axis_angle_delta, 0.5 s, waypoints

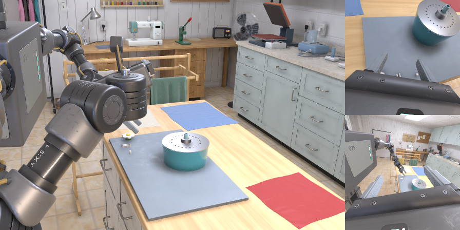R 378 -221 500, -4 100 -7, 93 6 36, 110. L 446 397 106, 70 -14 -70, -19 -98 1, 78. Base. Camera 372 -1037 713, 15 92 -36, 99 -15 2

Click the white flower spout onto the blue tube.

right position: 0.0 0.0 0.0
left position: -7.2 8.7 -3.6; rotation: 0.04 0.11 -0.99 5.6
base: 0.0 0.0 0.0
